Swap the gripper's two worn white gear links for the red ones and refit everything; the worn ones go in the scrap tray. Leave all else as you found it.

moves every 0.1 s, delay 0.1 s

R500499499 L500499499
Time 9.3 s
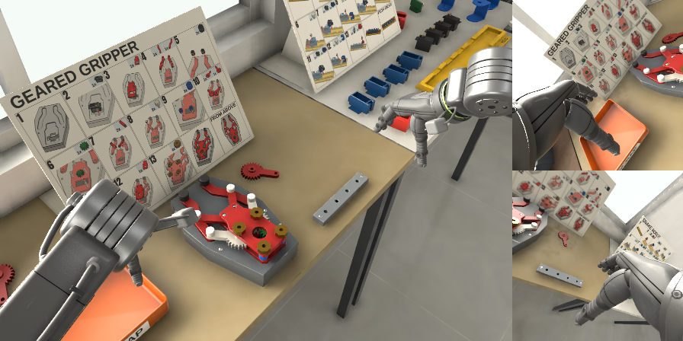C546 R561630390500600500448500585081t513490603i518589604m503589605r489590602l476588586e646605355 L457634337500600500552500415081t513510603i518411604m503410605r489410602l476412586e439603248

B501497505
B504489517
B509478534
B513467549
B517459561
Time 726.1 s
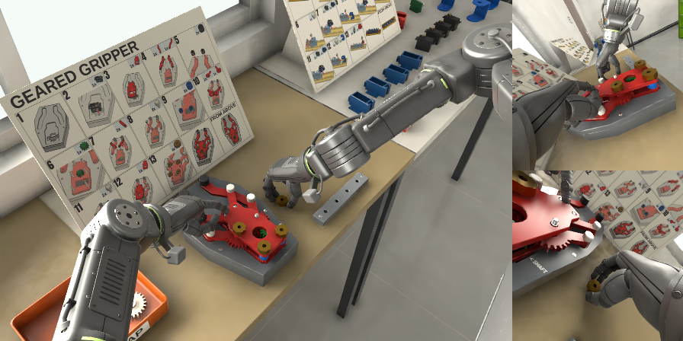C546 R515674395500600500418500557021t513523604i520556605m505557605r492534556l482533550e599605413 L481663366533594510461523411000t528435579i525407602m505466554r492469550l481469546e469613271

Rr500500497l501500498
Rl501500498
Rt500506499i500497499m500497499r500500498
Ri499496499r499500498l500500498
Rr499500498
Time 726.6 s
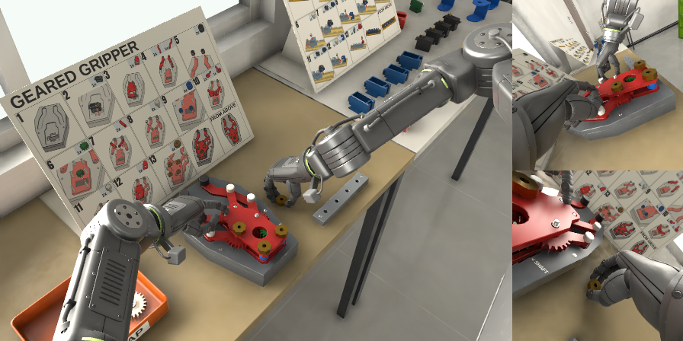C546 R515673395500600500418500557016t513526604i521554605m504556605r492534552l482533547e599605413 L481663366533594510461523411000t528435579i525407601m505466554r492469550l481469546e469613271

Rt499499500i499500500m501501500r499500500
Rt500501500i499499500m501501501r500500504l501500504
Rt500506499i499497500m501498500r500500503l501500503
Rt501510498i499495499m500496499r500501499l501501500
Rr500500497
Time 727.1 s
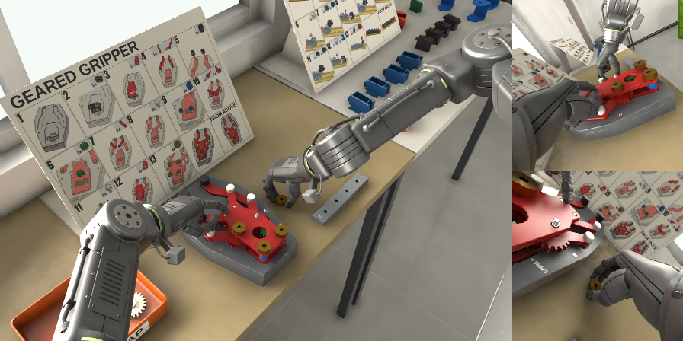C546 R515673395500600500418500557017t513525604i520553606m505556605r492534554l482533549e599605413 L481663366533594510461523411000t528435579i525407601m505466554r492469550l481469546e469613271

Ri499495499m500496499
Ri499496499r500500498l501501498
Rt500510497i498494498m501495498r500500498
R501502501t500509497i498495498r500500498
R501502501r500500498l500500498
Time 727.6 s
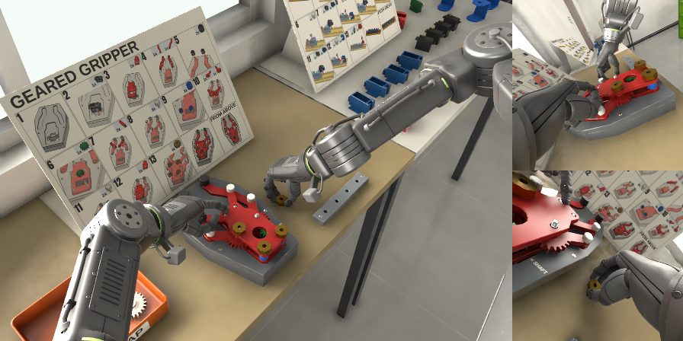C546 R515673395500600500418500557015t514527604i521553605m504555604r492534550l482534546e600605413 L481663366533594510461523411000t528435579i525407602m505466554r492469550l481469546e469613271

R501502501t500511497m501495499
R501502501i499495499r500501498
R501502501i499494499l500501498
R501501501i499495499m500496499
R501497500i499496499r499501499
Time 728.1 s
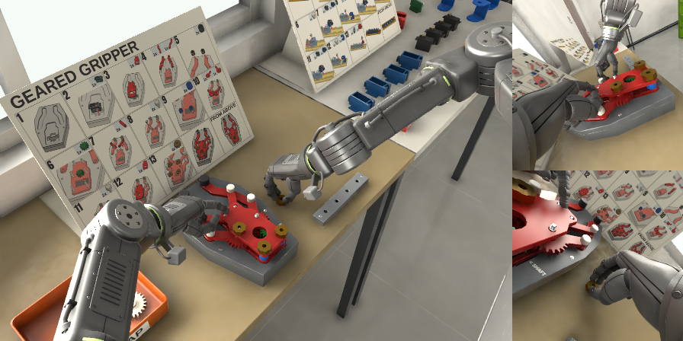C546 R515671395500600500418500557008t513531603i520550604m505554604r492535547l481535543e600604413 L481663366533594510461523411000t528435579i525407601m505466554r492469550l481469546e469613271

R501493500t501504499i499499500
R501492500t501501500i500501500m500498500r499501500l501500500
Rt500498500m500499500r500501501l501499501
Rt499491502i501505501m500502501r500498508l502498507
Rm500502501r500498507
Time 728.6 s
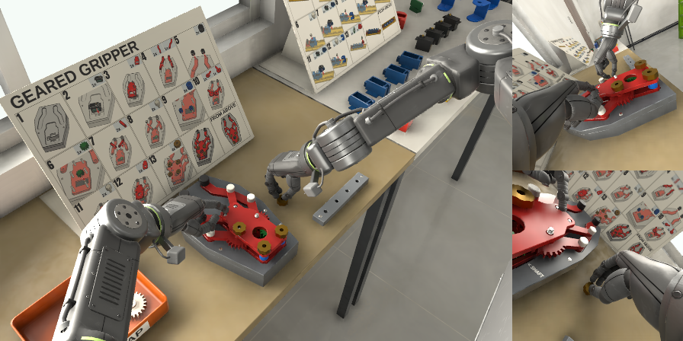C546 R515669395500600500418500557009t513530603i520551605m505552604r492535549l481534545e600603413 L481663366533594510461523411000t528435579i525407602m505466554r492469550l481469546e469613271

Rr500499506l501499505
hold
hold
hold
hold
hold
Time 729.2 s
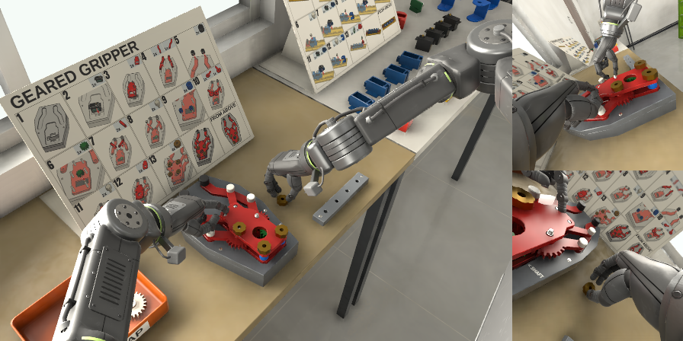C546 R515669395500600500418500557016t512525604i520554605m505553605r492534556l482533550e600603413 L481663366533594510461523411000t528435579i525407602m505466554r492469550l481469546e469613271

hold
hold
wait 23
Rt500497500i500503500m500503500
Rt500494500i500505500m500506500
hold
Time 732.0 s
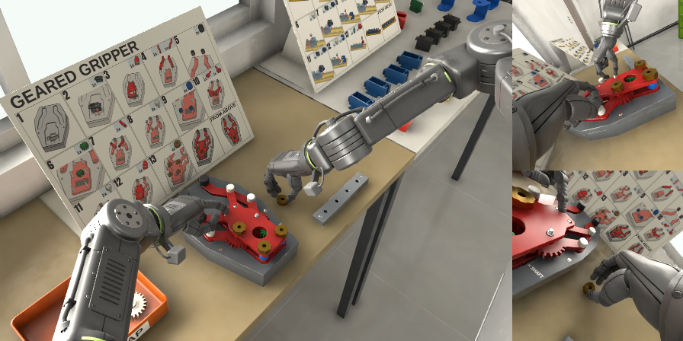C546 R515669395500600500418500557019t512523604i520555605m505555605r492534556l482533550e600603413 L481663366533594510461523411000t528435579i525407602m505466554r492469550l481469546e469613271

hold
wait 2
R501500500
R501504500
R501509501
R501512501
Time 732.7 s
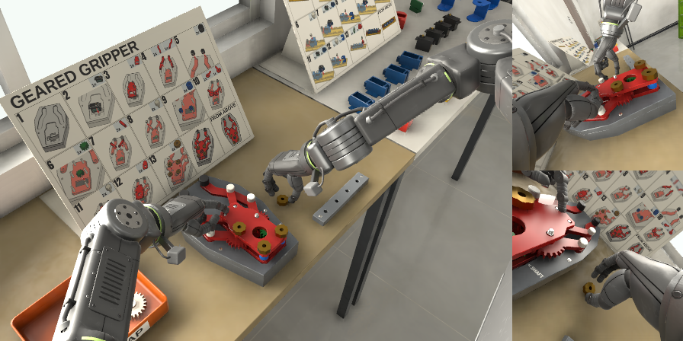C546 R515670395500600500418500557027t512519604i520559605m505559605r492534556l482533550e600604413 L481663366533594510461523411000t528435579i525407602m505466554r492469550l481469546e469613271

R501512501
R501508500
hold
hold
hold
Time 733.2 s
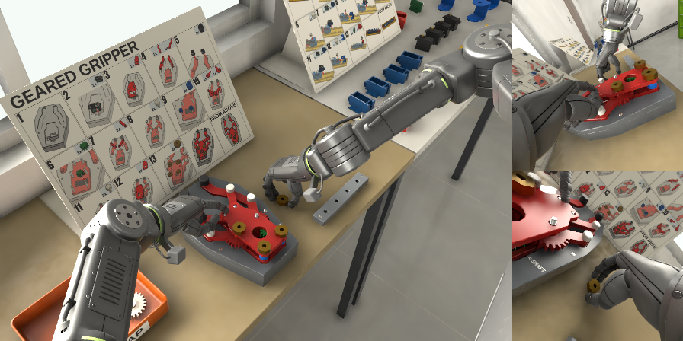C546 R515674395500600500418500557027t512519604i520559605m505559605r492534556l482533550e600605413 L481663366533594510461523411000t528435579i525407602m505466554r492469550l481469546e469613271

hold
Rt500501500i500498500m500499500
Rt500505500i500495500m500496500
Rm500496500
Rt500504500i500496500m500496500
Ri499499500m500499500
Rt501506498i499496499m500497499r500500499l500500499
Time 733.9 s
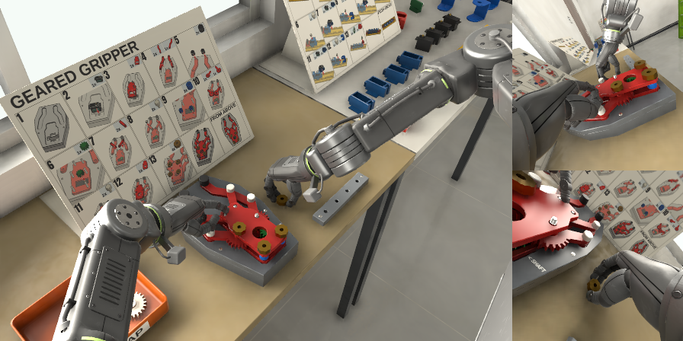C546 R515673395500600500418500557018t512524604i520554605m505555605r492534555l482533549e600605413 L481663366533594510461523411000t528435579i525407602m505466554r492469550l481469546e469613271

Rt500502500i500499500m500498500r499500500l500500501
Rt500503500i500498500l501500500
Rt500507499i499496499m500497499r500500498l501500499
Rt501512497i499494498m500494498l501500498
Rl501500498
Rt500508498i499495499r500500497l501500498
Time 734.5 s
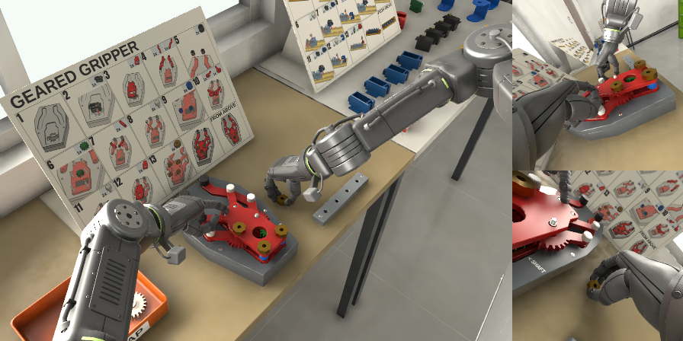C546 R515673395500600500418500557011t514528604i520551605m505553605r492534553l482533548e600605413 L481663366533594510461523411000t528435579i525407602m505466554r492469550l481469546e469613271

hold
R501503500500500499500t500511497l500500498
Ri498495498r500500498
Rt500508498i498494499r500500498l500500498
Rt501504499i499500500r500500498l501501498
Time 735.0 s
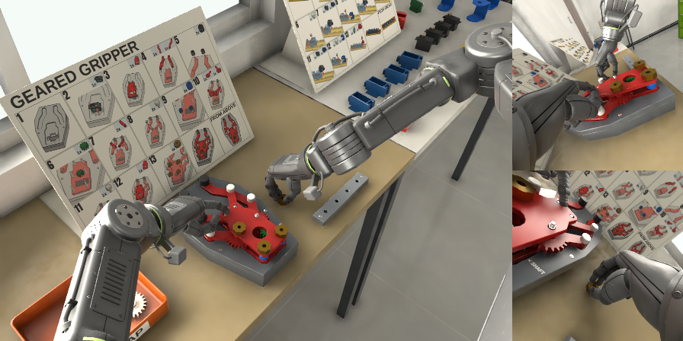C546 R515671395500600500418500557007t512530603i519547604m505552604r492533550l481533545e600605413 L481663365533594510461523411000t528435579i525407601m505466554r492469550l481469546e469613271

Rt501502500i500502501m500498500r500501498l501501498
Rt501500500i500503500r499501499l501501499
R501507501t501499500m500499500r499502500l500500501
R501505501i500501501r499501502l501500502
R501503500i500502501l501500502
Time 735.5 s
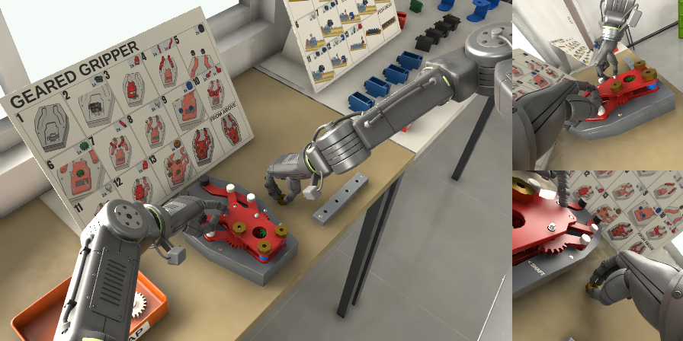C546 R515671395500600500418500557009t512529603i519549604m505552604r492535549l481534545e600605413 L481663366533594510461523411000t528435579i525407601m505466554r492469550l481469546e469614271

R502500500t501505499i500499500m500497500
R502497500500500500500t501507498i500498499m500496499r500500499l501500499
R502495500r500501498l501501498
R501495500t500503499i500498500m500497499
Rt499493502i501505501m500503501r500499503l501499502
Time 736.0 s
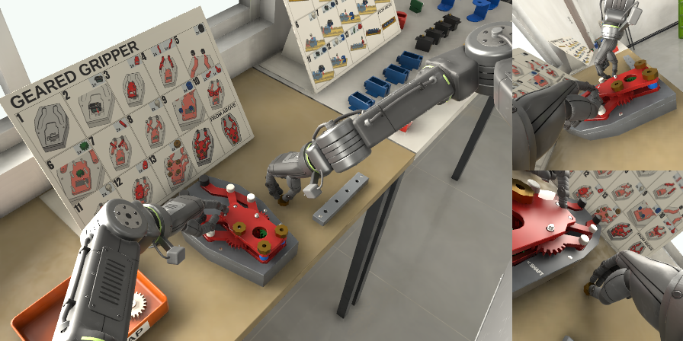C546 R515670395500600500418500557002t513534602i519548604m505549603r492536549l481535544e600604413 L481663366533594510461523411000t528435579i525407602m505466554r492469550l481469546e469613271

Rr500499505l501499504
hold
Rr500499504l501499503
hold
hold
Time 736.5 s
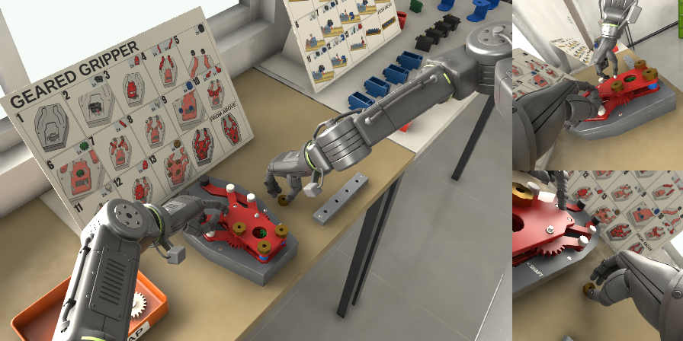C546 R515670395500600500418500557015t512526604i520553605m505553605r492533556l482532550e600604413 L481663366533594510461523411000t528435579i525407602m505466554r492469550l481469546e469613271

Rl500500501
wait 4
R501497500e498495500
R501494500
R500491500
R500491500
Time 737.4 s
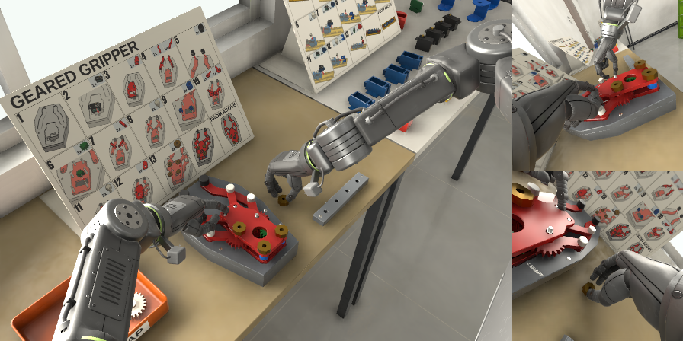C546 R515669395500600500418500557015t512526604i520553605m505553605r492533556l482533550e600602413 L481663366533594510461523411000t528435579i525407602m505466554r492469550l481469546e469613271

R501494500
R501496500
hold
hold
hold
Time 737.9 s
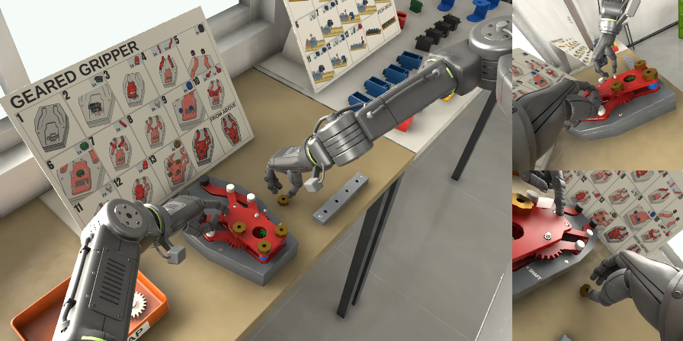C546 R515667395500600500418500557015t512526604i520553605m505553605r492533556l482533550e601602413 L481663366533594510461523411000t528435579i525407602m505466554r492469550l481469546e469613271

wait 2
Rt500498501i499502501m500499500
Rt500490502i499511503m500493495
Rt500481502i498524502m499485479
Rt500471499i496527499m500485466
Rt501476498i495522496m500493470
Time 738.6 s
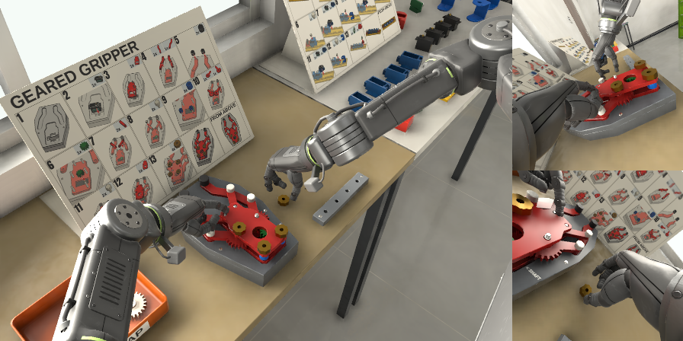C546 R515667395500600500418500557043t512502606i517580607m504536576r492533556l482533550e601602413 L481663366533594510461523411000t528435579i525407602m505466554r492469550l481469546e469613271

Rt501484497i495513496m501500481
Rt501491498m501500491
Rt500496499
Ri499501500
Rm500500499
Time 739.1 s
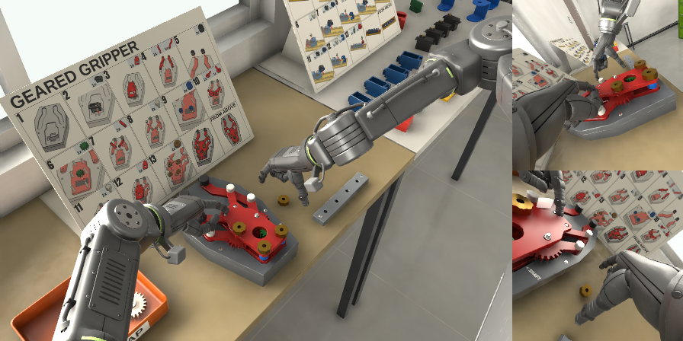C546 R515667395500600500418500557060t513490603i513589604m505536563r492533556l482533550e601602413 L481663366533594510461523411000t528435579i525407602m505466554r492469550l481469546e469613271

Rt500504501i500491499
R501501500t500508500i500483491
Rt500511496i500484488
R501502500t499513489i500489489
R500503500t500512487i501491495
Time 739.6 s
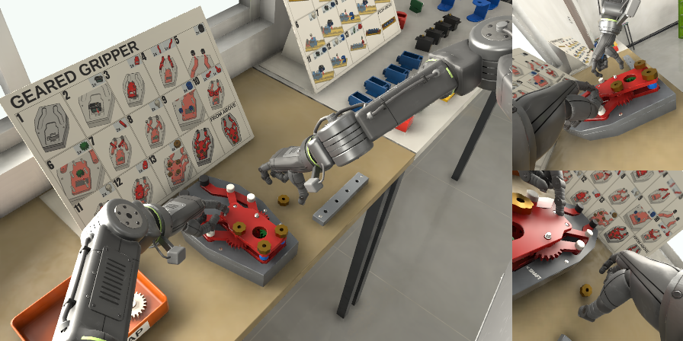C546 R515667395500600500418500557034t513505597i513568592m505537562r492533556l482533550e601602413 L481663366533594510461523411000t528435579i525407602m505466554r492469550l481469546e469613271

R500503500t500511491i500497499
R500503500t501509496i501496500
R501503500t500501500i501497499m500500499r500501499l500500499
R501503500t500499500i500498500m499500500l501500500
R501503500t500500499i500499500m499500500
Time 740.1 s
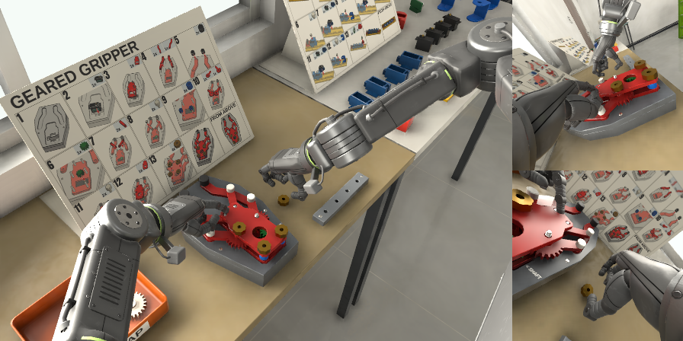C546 R515669395500600500418500557024t513513592i514562591m505537562r492534555l482533550e600603413 L481663366533594510461523411000t528435579i525407602m505466554r492469550l481469546e469613271

R501503500t500504498i500497499m500500499r500500499l501500499
R501503499t500503499i499500500m501500500r500500501l500501500
R501503499i500498500r500499500
R501503500i499502501m500500501r500500501l500500501
Ri500501500
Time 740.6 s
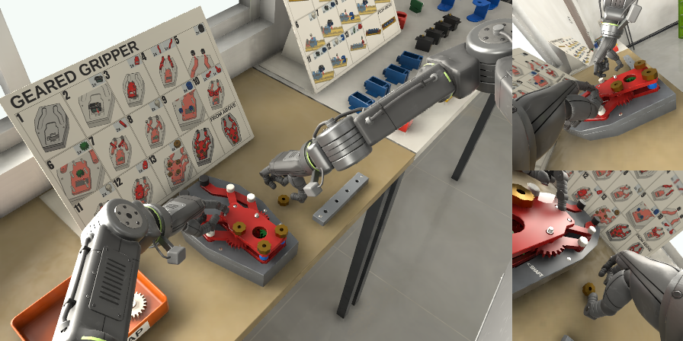C546 R515670395500600500418500557020t513516590i514561591m505537562r492534555l482533550e600603413 L481663366533594510461523411000t528435579i525407602m505466554r492469550l481469546e469613271

R500502500
hold
hold
hold
R501500500
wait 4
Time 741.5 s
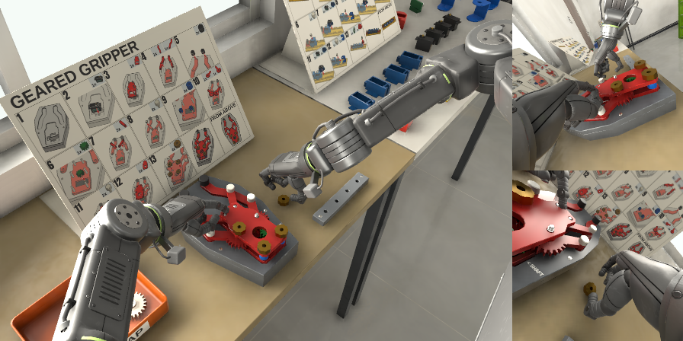C546 R515671395500600500418500557021t513516590i514562591m505537563r492534556l482533551e600604413 L481663366533594510461523411000t528435579i525407602m505466554r492469550l481469546e469613271

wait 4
R501500500500499500500
R501502500500492500500
R501504500500483500500
R502506501500473500500
R502507502499467501500
R502509502499470501500
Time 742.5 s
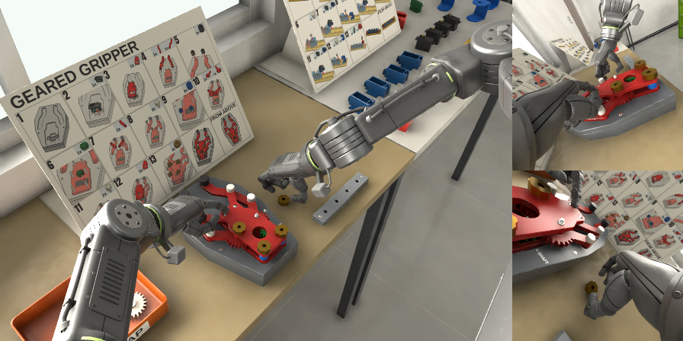C546 R515673395501600500405501531021t513516590i514562591m505537563r492534556l482533551e604603413 L481663366533594510461523411000t528435579i525407602m505466554r492469550l481469546e469613271

R502510501499477501500e504497500
R501512500500486501500e499499500
R501511500
R500508500
hold
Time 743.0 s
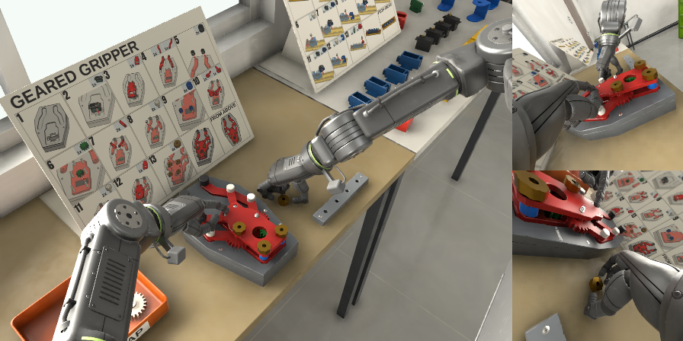C546 R515677396500600500401500515021t513516590i514562591m505537563r492534556l482533551e605603413 L481663366533594510461523411000t528435579i525407602m505466554r492469550l481469546e469613271

hold
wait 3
Rt501504500i500496500
Rt501509500i501491500
Rt501505500i500499500l500500499
Rt500503499i500498499m500500498r500500498l500500498
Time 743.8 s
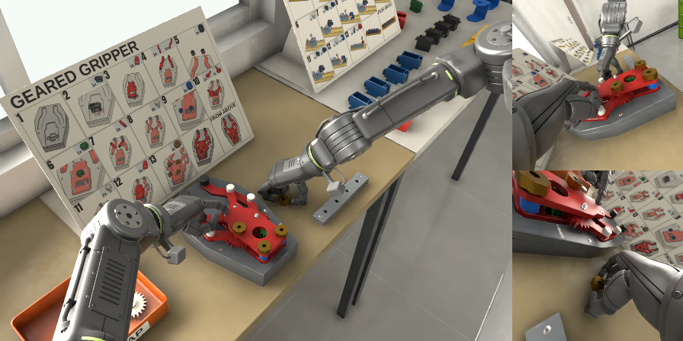C546 R515677396500600500401500515013t514521590i514557591m505536562r492534556l482533551e605603413 L481663366533594510461523411000t528435579i525407602m505466554r492469550l481469546e469613271

Rt500502499i500498499m500500497r500500497l501500498
Rl501500498
Rt500499501i500498501m500500502r500500501l500500501
Rt500503501i500496501
hold
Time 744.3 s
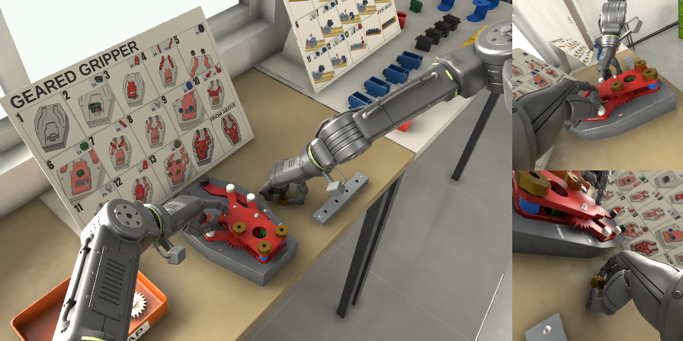C546 R515677396500600500401500515010t514523590i514555592m505536562r492534555l482533549e605603413 L481663366533594510461523411000t528435579i525407602m505466554r492469550l481469546e469613271

Rt500502500i500499500
Rt501503499i501497499m500500499
Rt501504498i501495498m500500497r500500497l501500498
R501500500
Rm500500497
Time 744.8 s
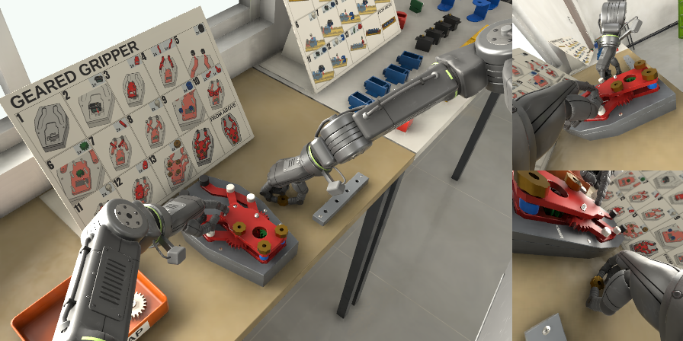C546 R515677396500600500401500515008t514525590i515552591m505537561r492534553l482533548e605603413 L481663366533594510461523411000t528435579i525407602m505466554r492469550l481469546e469613271

Rt500504499m500500497r500500498l501500498
Rr500500498
Ri500497499m500500497r500500498l501500498
Rt501503499i500497499r499500498l500500498
Rt500502500m500500498
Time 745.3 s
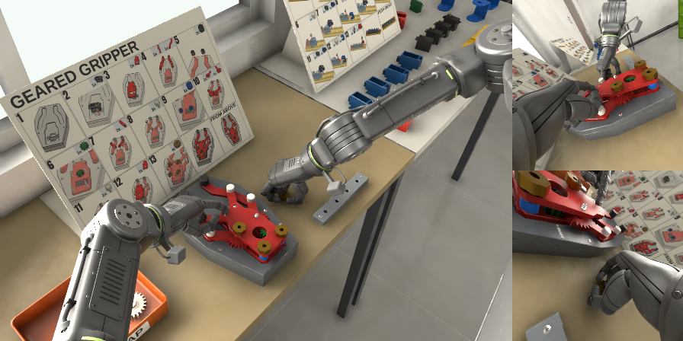C546 R515677396500600500401500515003t515528589i515549590m505537556r492534550l482533546e605603413 L481663366533594510461523411000t528435579i525407602m505466554r492469550l481469546e469613271

Rt500502500i500498500m500500498r500501498l500501499
Ri500499500r500501499
Ri500501500r500501499
Rt500497501i499504501m500499508r500499507l500499504
Rt500497502
Rr500499505l501500504
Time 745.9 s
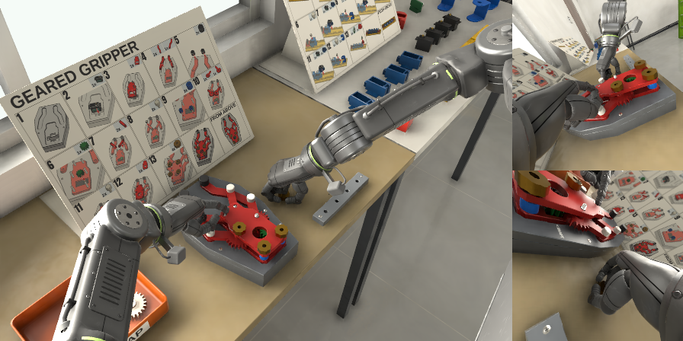C546 R515677396500600500401500515004t515527590i515552591m506536561r492533555l481533548e605603413 L481663366533594510461523411000t528435579i525407602m505466554r492469550l481469546e469613271

Rl501500502
hold
hold
Rr500501500
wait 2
R501494499 L502501500
R501489499 L502499500
R501483500500503500500 L502497500
R500481501500507500500 L502495500
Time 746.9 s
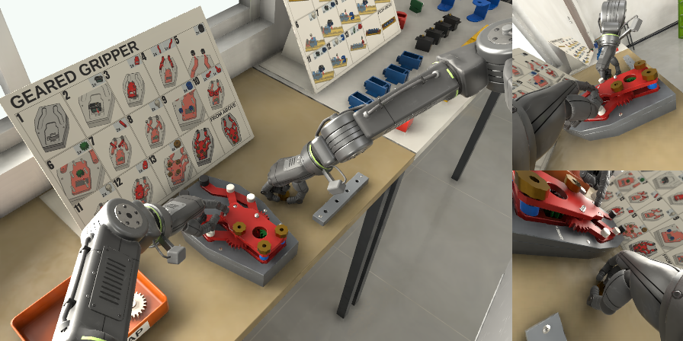C546 R515674396500600500401500515005t515527591i515552591m506536562r492534555l482533550e606602413 L481663366533594509461522411000t528435579i525407602m505466554r492469549l481469546e469613271

R500481503500517500500 L501491500
R500481505500526500500 L500489499
R500483505500530500500 L500491499
R500486505500528500500e488497501
R500491503500519500500
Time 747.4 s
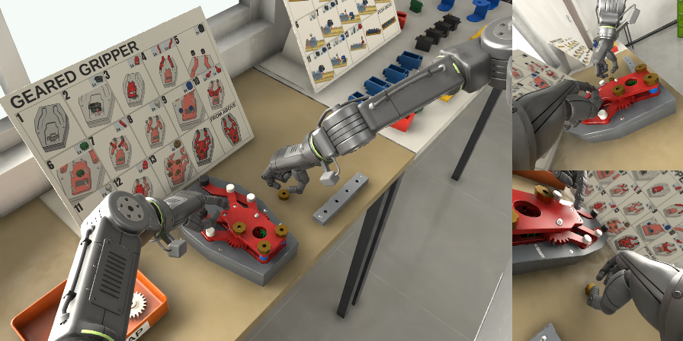C546 R515668397500600500409500542005t515527591i515552591m506536562r492534555l482533550e605601413 L481660366532594508461521411000t528435579i524408602m505466554r492469549l481469546e469611271

hold
R500497499501504500500
R500499499
hold
hold
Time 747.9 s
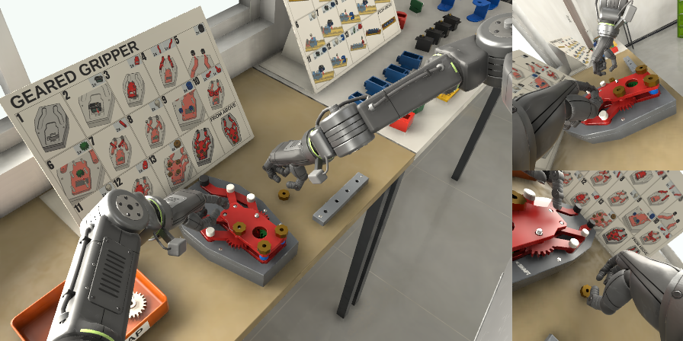C546 R515666398500600500415500553005t515527591i515552591m506536562r492534555l482533550e603601413 L481660366532594508461521410000t528435579i524408602m505466554r492469549l481469546e469611271

Rt500500501i500501502
Rt500495506i499509509m499500508
Rt500484512i499521513m498511528
Rt499471512i502531510m499537540
Rt500472506i504526503m500549531
Rt499482501i505512499m501541513
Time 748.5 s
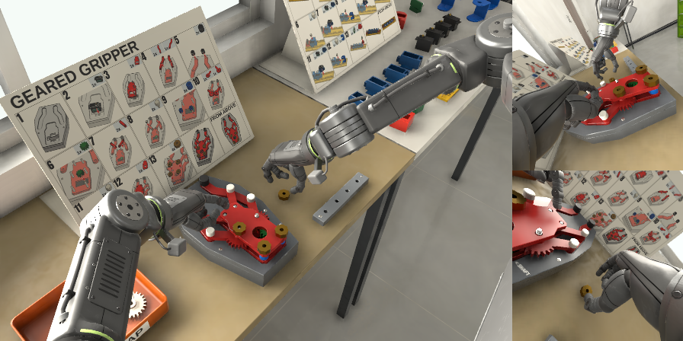C546 R515666398500600500415500553064t514500605i516585605m504568604r492534555l482533550e603601413 L481660366532594508461521410000t528435579i524408602m505466554r492469549l481469546e469611271

Rt499490499i504504499m501519502
Rm501508499
Rt499497499
hold
Rm500501500
